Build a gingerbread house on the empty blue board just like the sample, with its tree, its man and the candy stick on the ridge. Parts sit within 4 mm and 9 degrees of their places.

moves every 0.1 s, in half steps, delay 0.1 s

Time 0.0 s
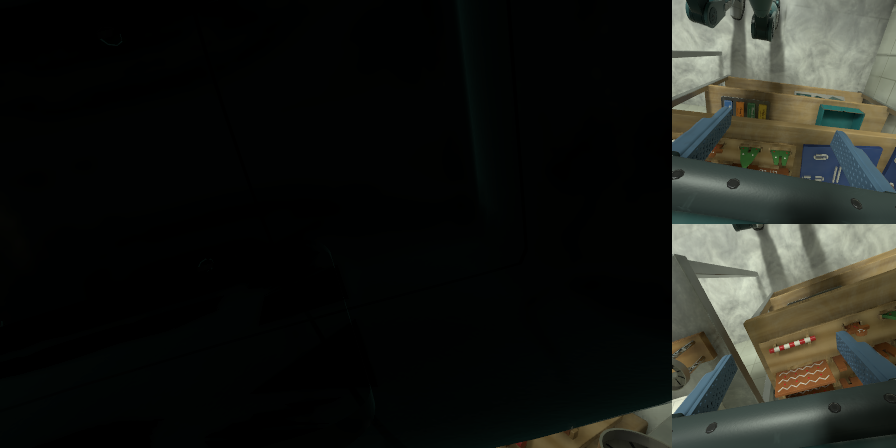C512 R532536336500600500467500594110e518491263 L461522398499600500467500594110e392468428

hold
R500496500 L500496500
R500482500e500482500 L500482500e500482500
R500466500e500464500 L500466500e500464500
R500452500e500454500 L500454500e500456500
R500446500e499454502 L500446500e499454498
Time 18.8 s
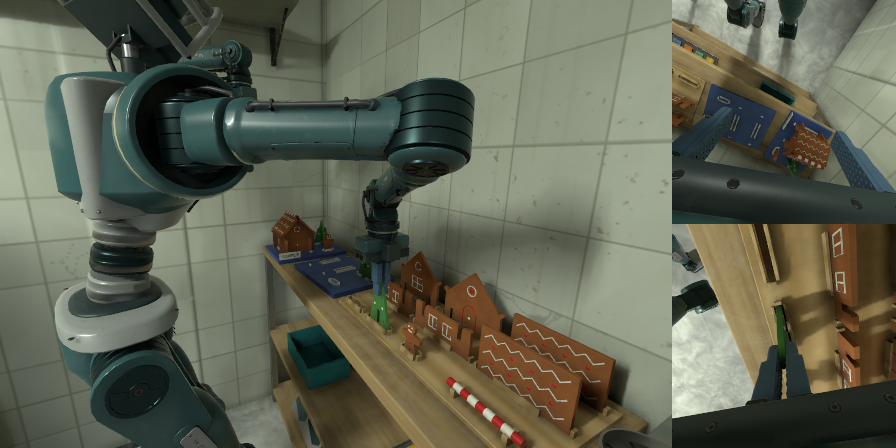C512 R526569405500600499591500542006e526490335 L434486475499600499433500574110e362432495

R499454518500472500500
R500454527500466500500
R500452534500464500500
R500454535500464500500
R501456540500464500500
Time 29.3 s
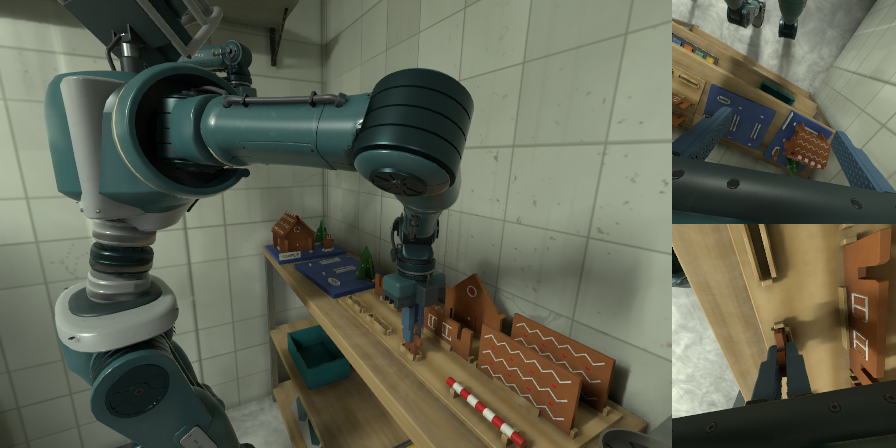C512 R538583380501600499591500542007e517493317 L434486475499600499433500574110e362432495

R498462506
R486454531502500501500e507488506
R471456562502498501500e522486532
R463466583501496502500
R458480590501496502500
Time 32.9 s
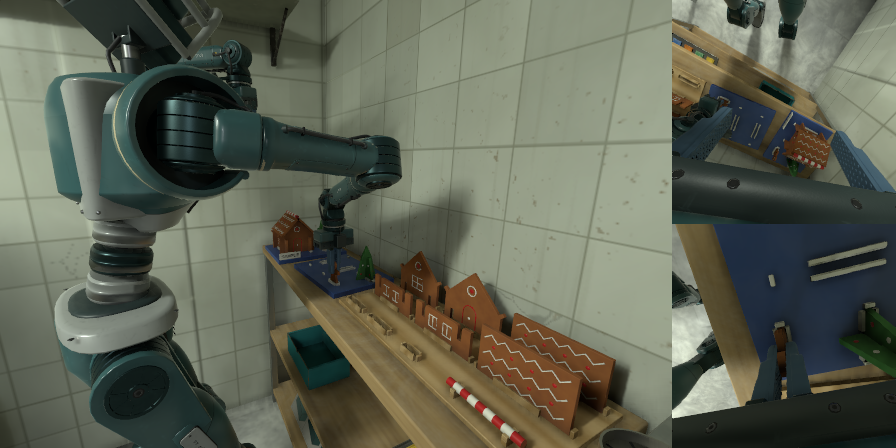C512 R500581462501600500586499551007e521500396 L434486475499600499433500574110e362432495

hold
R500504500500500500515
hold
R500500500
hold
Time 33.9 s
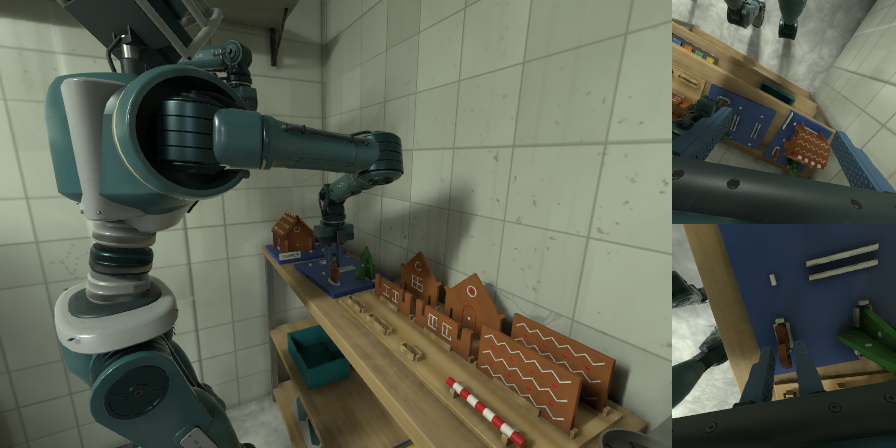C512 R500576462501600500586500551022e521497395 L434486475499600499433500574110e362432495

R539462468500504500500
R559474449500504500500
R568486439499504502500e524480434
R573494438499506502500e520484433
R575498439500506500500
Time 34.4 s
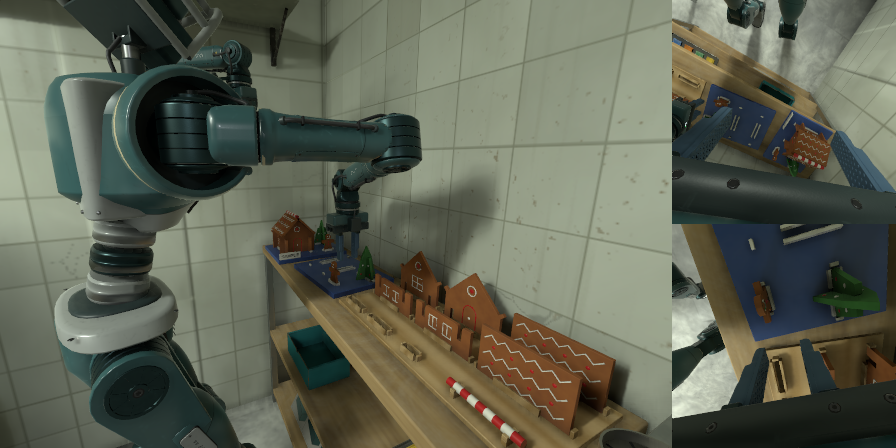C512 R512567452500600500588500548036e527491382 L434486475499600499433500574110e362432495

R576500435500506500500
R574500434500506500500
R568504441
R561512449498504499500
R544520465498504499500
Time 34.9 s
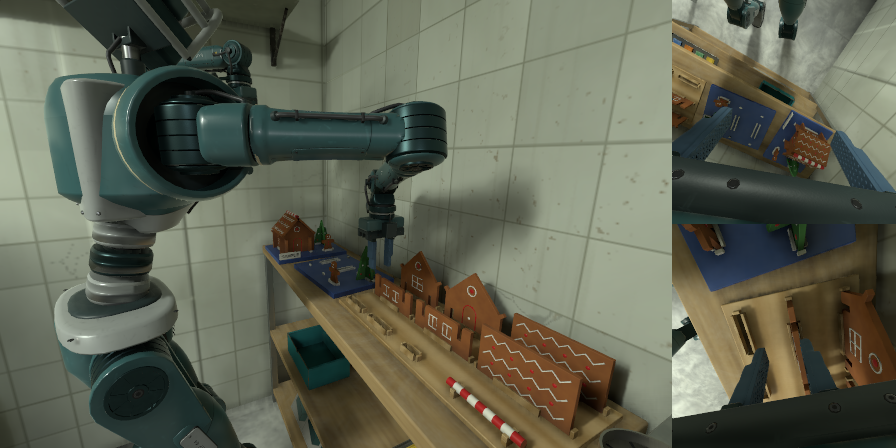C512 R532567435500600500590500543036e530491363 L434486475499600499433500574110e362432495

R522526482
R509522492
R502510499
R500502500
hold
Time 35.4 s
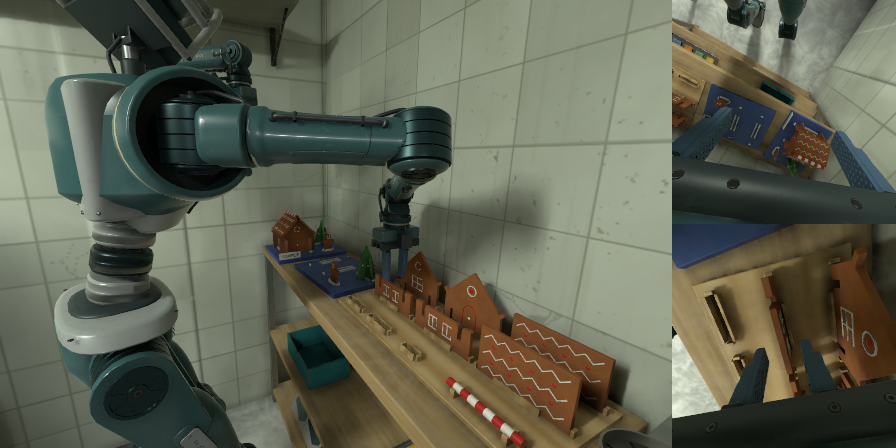C512 R538572430500600500591500542036e530493360 L434486475499600499433500574110e362432495

hold
hold
R500516500
R498534499502500499500
R498542499
R498538499
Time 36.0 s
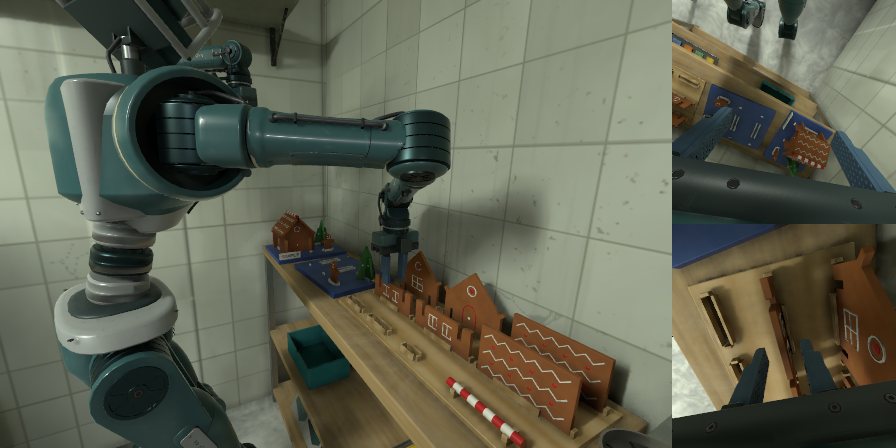C512 R538576430500600500591500542036e530495360 L434486475499600499433500574110e362432495

R500534500
R499526502
R500514500
R500504500
hold
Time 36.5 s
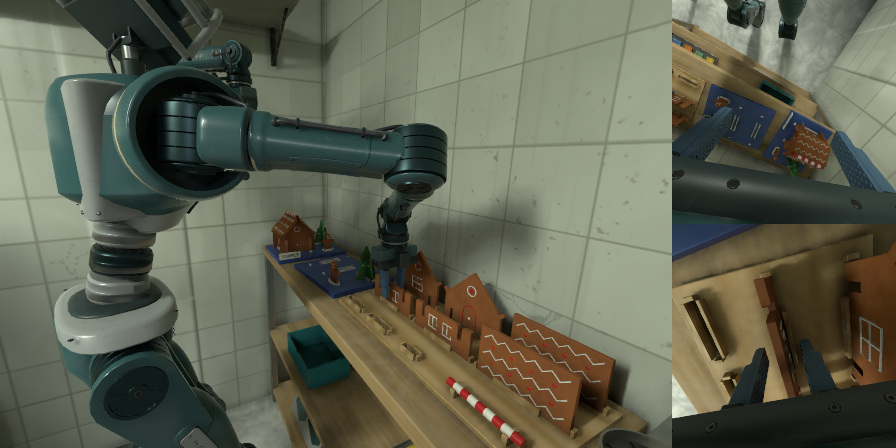C512 R538584430501600500591499542036e529498362 L434486475499600499433500574110e362432495

R500500500500500500464
hold
hold
hold
hold
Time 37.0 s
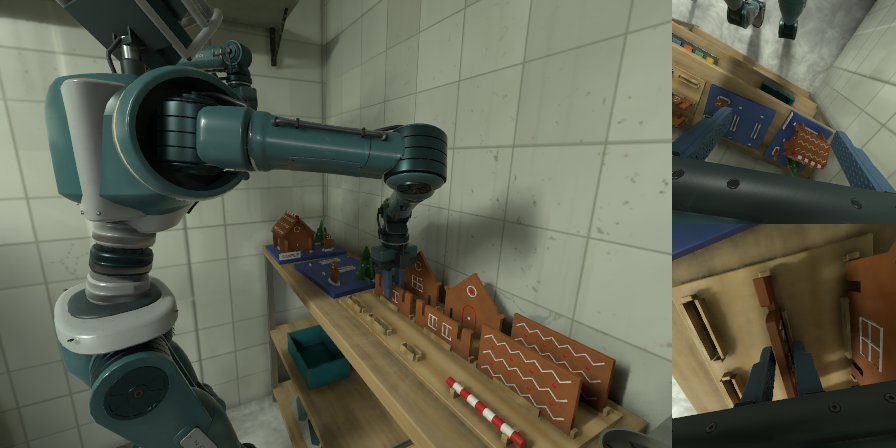C512 R538584430501600500591499542016e529498362 L434486475499600499433500574110e362432495

hold
hold
hold
R500480500
R499458502500498500500
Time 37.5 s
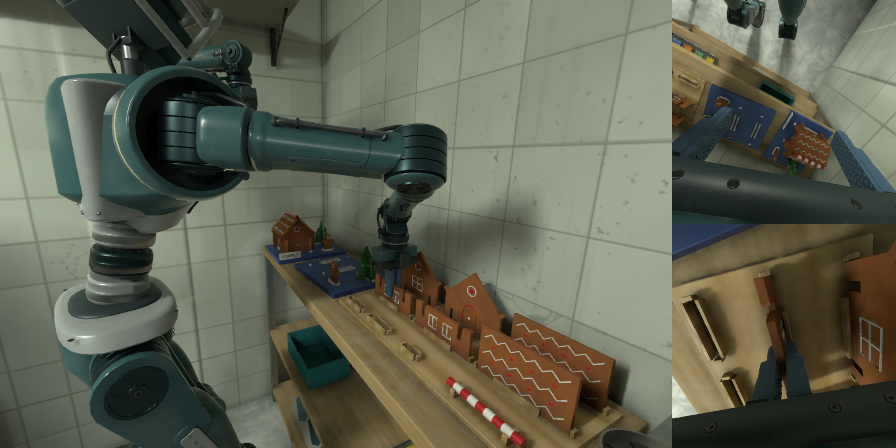C512 R538583430501600500591499542007e529498362 L434486475499600499433500574110e362432495

R499440504499486502500
R496432505499474502500
R495424509500466500500
R494420513498464499500
R490422520498464501500e499462510
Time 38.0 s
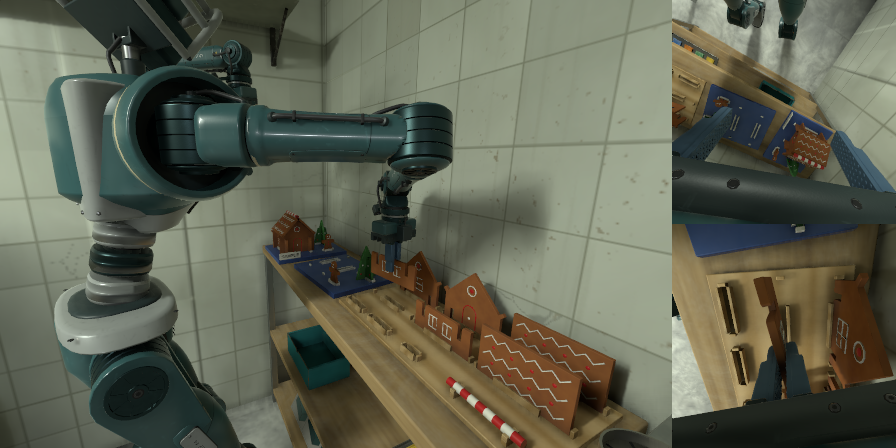C512 R537565432500600501580499560007e530492359 L434486475499600499433500574110e362432495

R484426531499464502500
R479436542499462502500
R474450553500464500500
R470464564500464500500
R469476570500464500500
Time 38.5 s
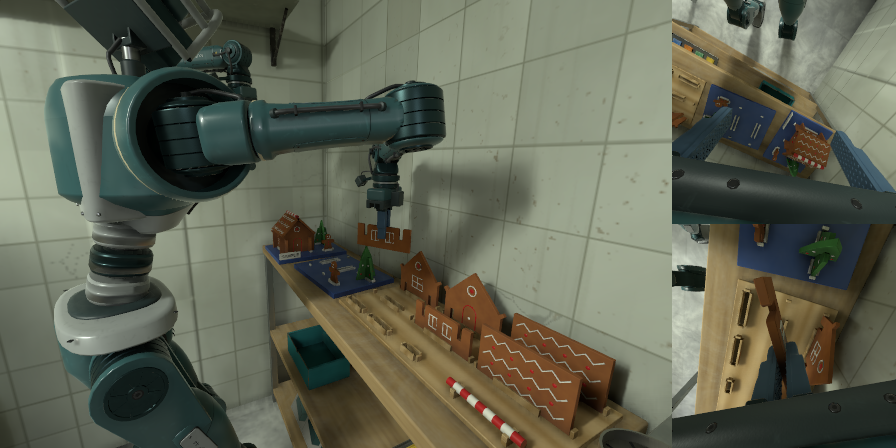C512 R531548443499600500555500584007e529484367 L434486475499600499433500574110e362433494

R466488573500464500500
R464496573500464500500
R463500575499464502500
R465502575502464501500
R466504573502464501500
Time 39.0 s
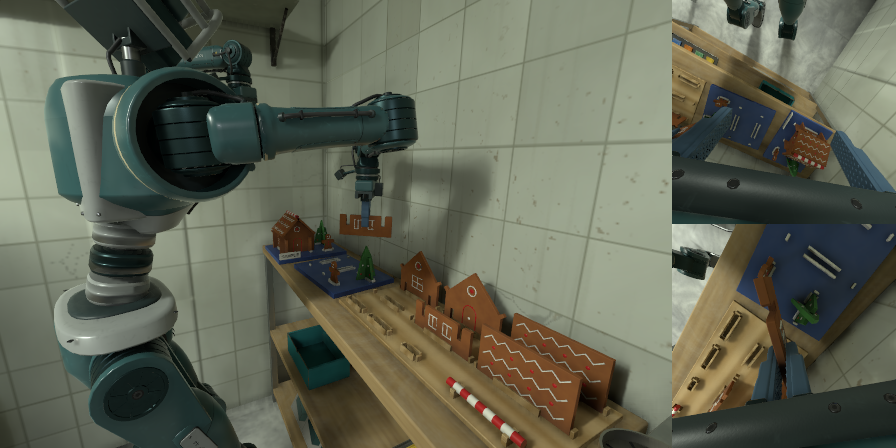C512 R522545463498600499522502597007e525484387 L434486475499600499433500574110e362433494

R466508571502464501500
R466518571502464501500
R469530568500464500500
R473546557500464500500
R479560544502464501500
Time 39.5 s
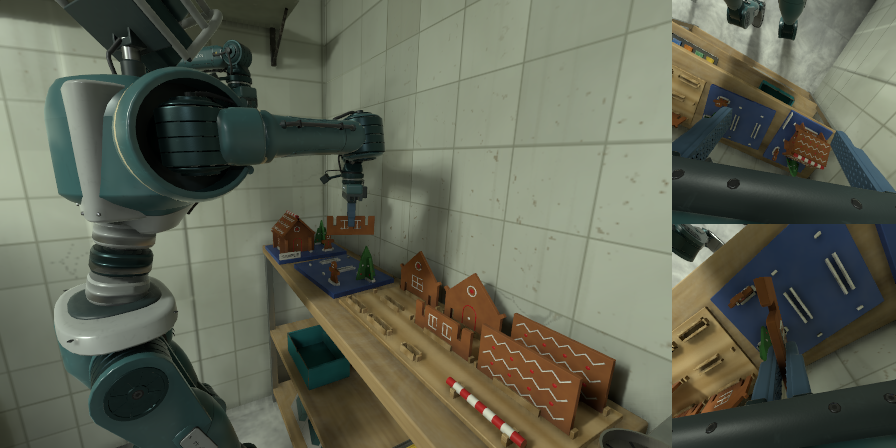C512 R512551482498600498487502599007e514488407 L434486475499600499433500574110e362433494

R488572528502464501500
R493578515502466501500
R496574507502468501500
R498566506502470501500
R499550504500480500500
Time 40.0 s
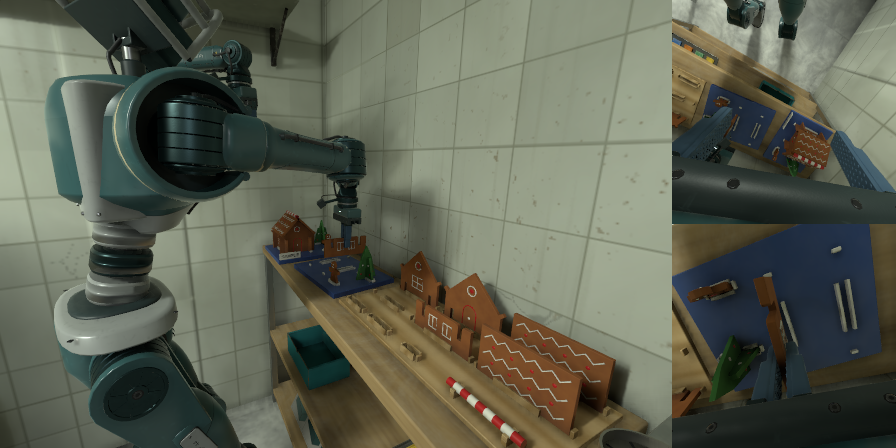C512 R510571488497600498456500590007e506499415 L434486475499600499433500574110e362433494

R498536501500492500500
R499518502
R500506500
R500500500
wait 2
R498506499500498500500
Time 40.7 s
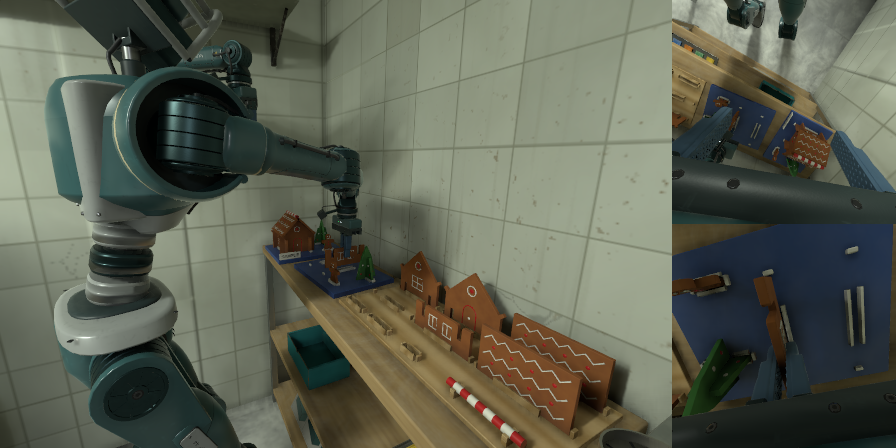C512 R509577488497600498450500587007e503504417 L434486475499600499433500574110e362433494

R494514498
R494516498
R498512499
R502506501
R504504501
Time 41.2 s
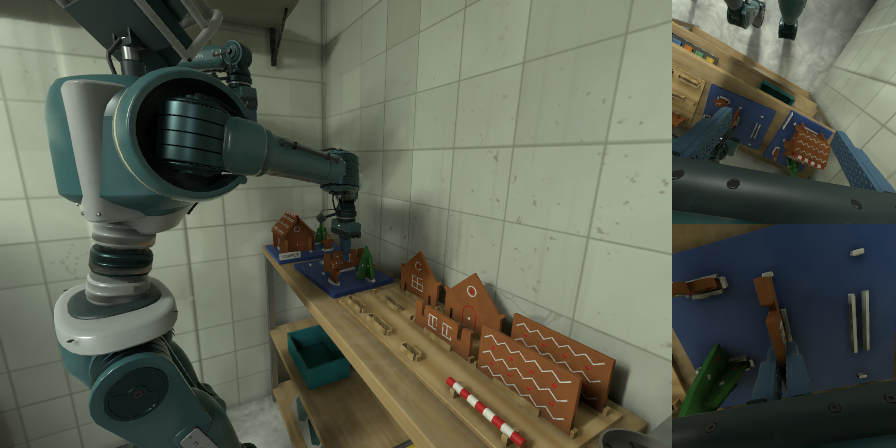C512 R509580488497600498449500586007e503506417 L434486475499600499433500574110e362433494

R502504501501500498500
R498508499501500496500
R498508499501500496500
R498506499502500499500
R500504500
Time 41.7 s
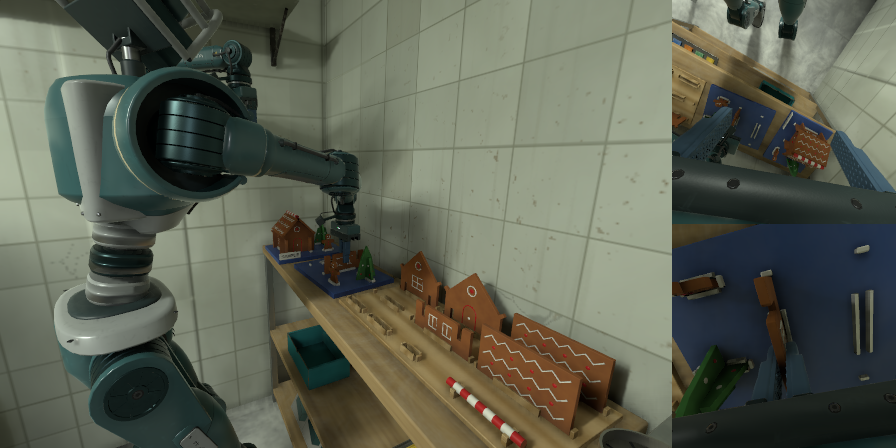C512 R509582488500600499449501586007e503506417 L434486475499600499433500574110e362433494

hold
hold
R500502500498500499515
hold
R500502500500500500500
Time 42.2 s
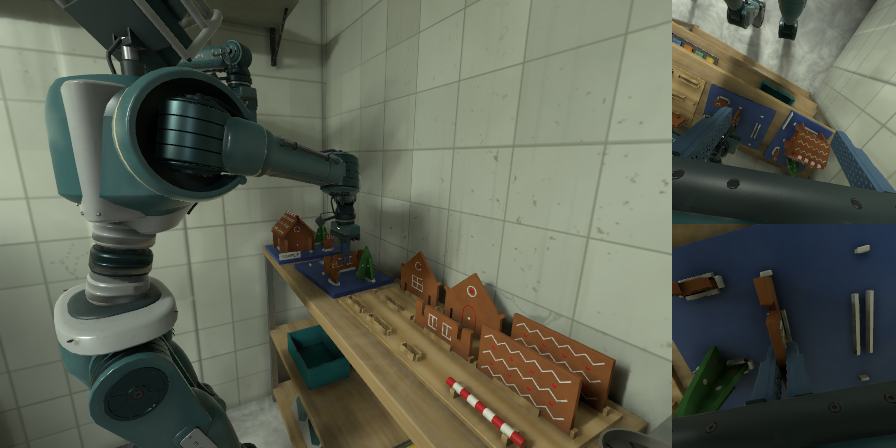C512 R509582488500600499449501586012e503507417 L434486475499600499433500574110e362433494

hold
hold
hold
R500490500
R500476500
R500462500
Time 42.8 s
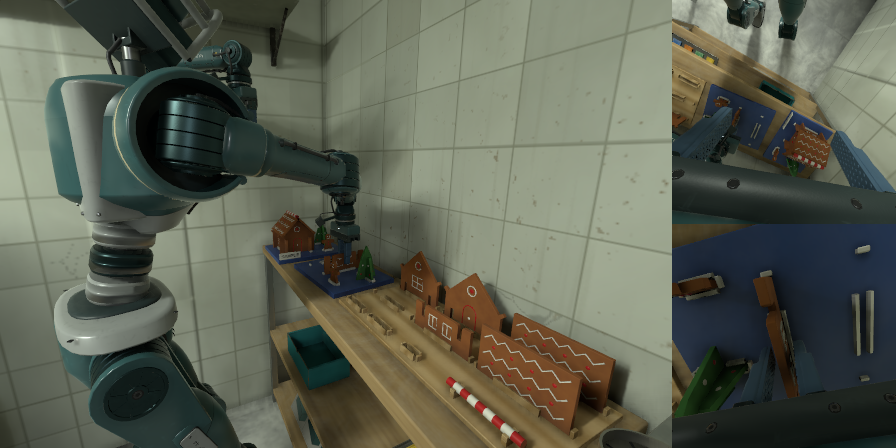C512 R509582488500600499449500586022e503506417 L434486475499600499433500574110e362433494

R501456498
R496456484500508500514e526464483
R483460459500522500500
R486468435500532500500
R501478421500536500500
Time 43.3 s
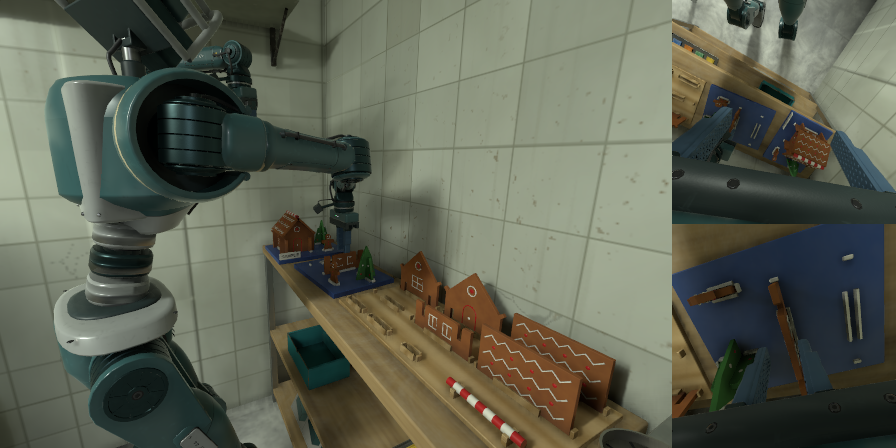C512 R507571484500600500456500590036e510498411 L434486475499600499433500574110e362433494

R517486415499536502500
R527492416498536501500
R533498416498538501500
R537500419500536500500
R538500422500536500500
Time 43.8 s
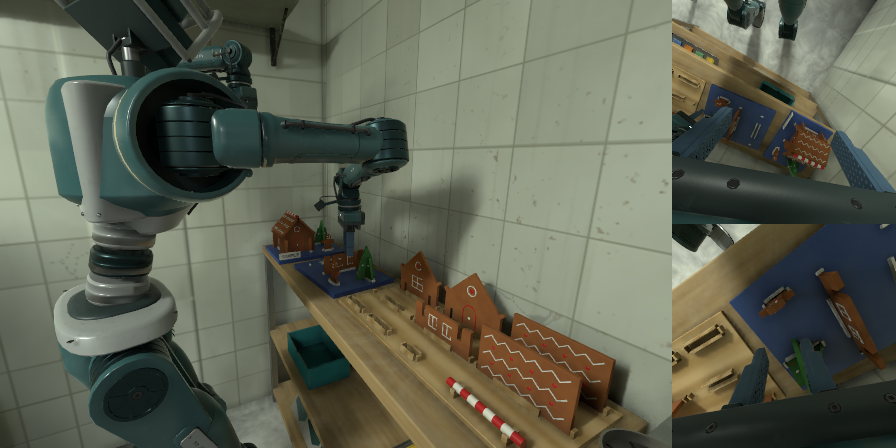C512 R512567462500600500490500599036e524492390 L434486475499600499433500574110e362433494

R539500420498536501500
R539500420498536501500
R538500422500536500500
R539500420500538500500
R539500420498538499500
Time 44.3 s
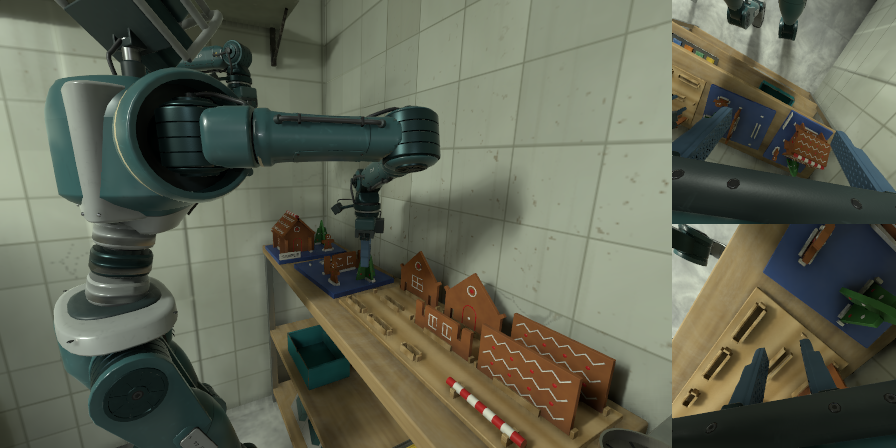C512 R522567440500600500524500597036e529491368 L434486475499600499433500574110e362433494

R538500422498536499500
R538500422500536500500e491492424
R539500420500536500500
R539500420498536499500
R541500420498536499500
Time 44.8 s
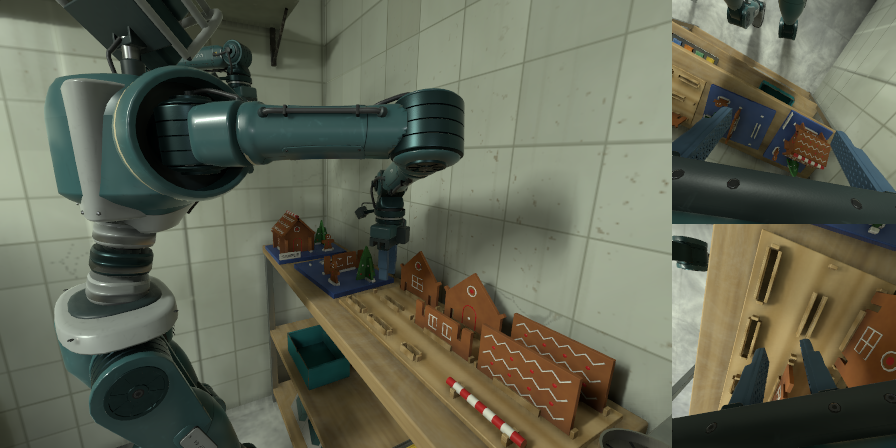C512 R533567418500600500556500583036e529490346 L434485475499600499433500574110e362432495

R540500422500536500500
R542502423500536500500
R545504426500536500500
R551508440498534499500
R556512465498530499500
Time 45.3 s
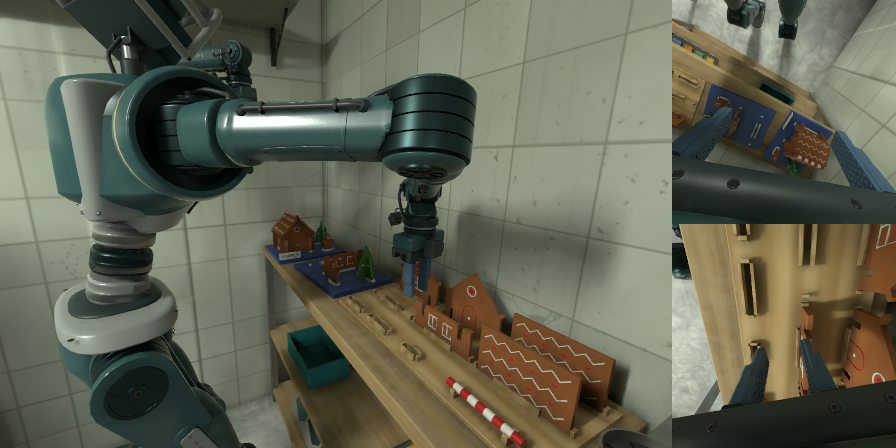C512 R545567396500600500582500558036e523491328 L434486475499600499433500574110e362432495

R550518486500524500500
R534524498500514500500
R515520500
R504510501
hold
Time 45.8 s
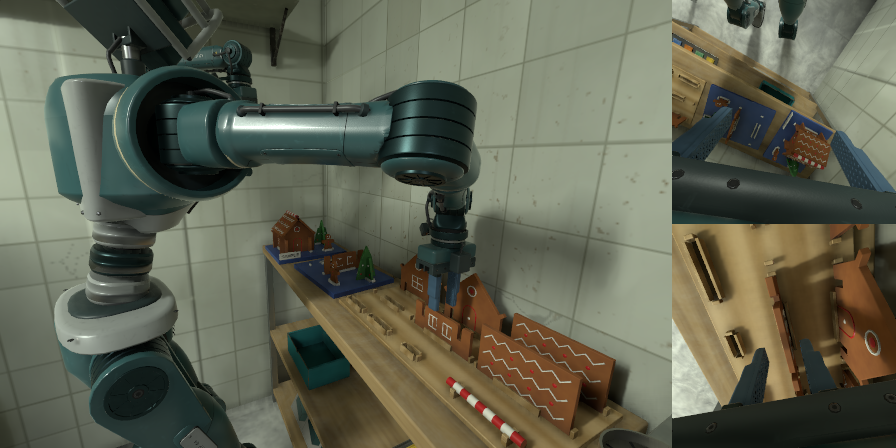C512 R556572391500600499591500542036e523492329 L434486475499600499433500574110e362432495

hold
hold
R502514501500502500500
R502532501e504500507
R500540500
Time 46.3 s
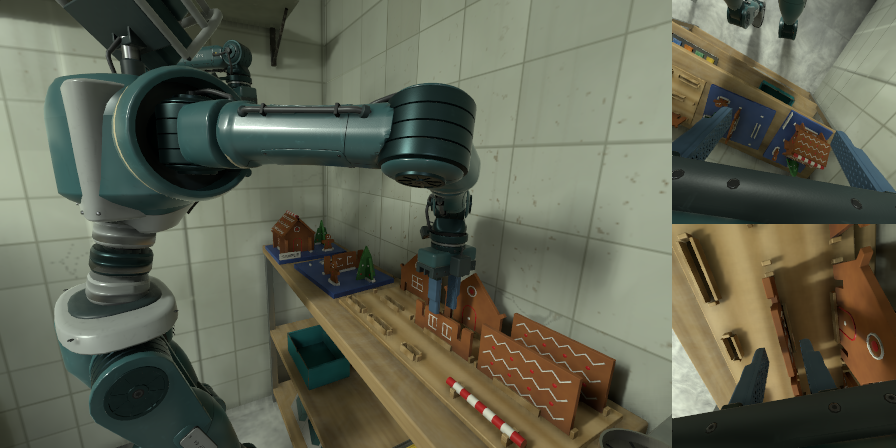C512 R556574391500600499591500542036e523493329 L434486475499600499433500574110e362432495

R502538501501500498500
R500534500
R500526500
R500514500
hold
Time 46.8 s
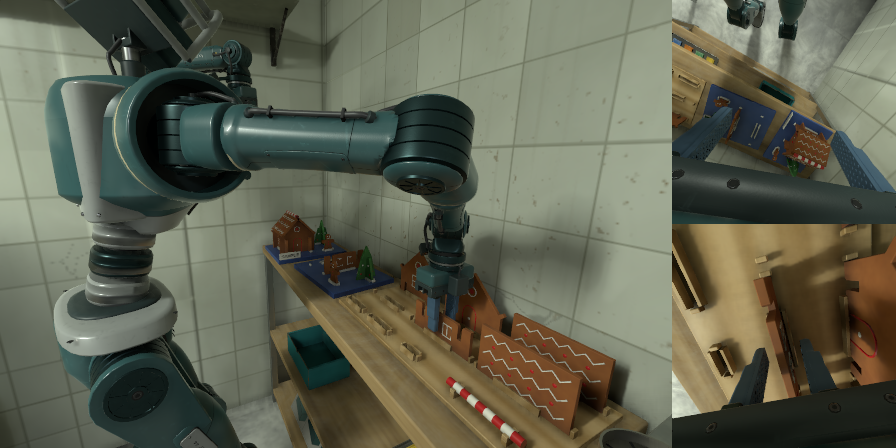C512 R556583391501600499591500542036e525495332 L434486475499600499433500574110e362433494

hold
R500500500500500500464
R500500500
hold
hold
hold
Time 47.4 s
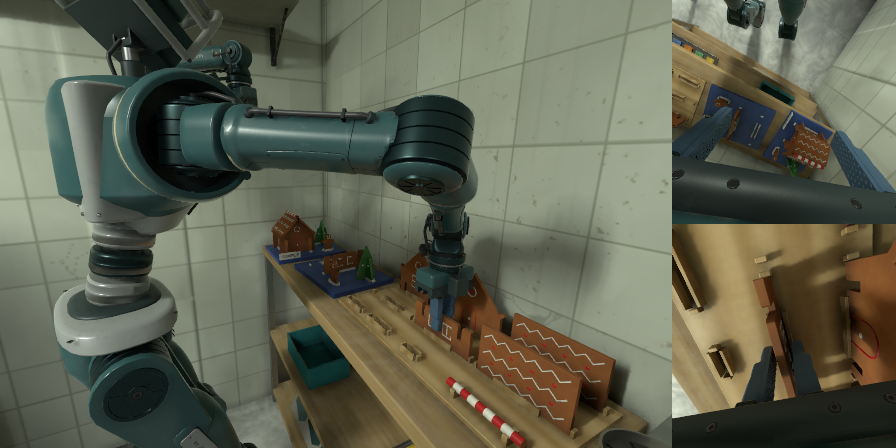C512 R556584391501600499591500542014e525495332 L434486475499600499433500574110e362433494

hold
hold
hold
R500480500e499484498 Le499490504
R497458503500498500500
R483442522500486500500
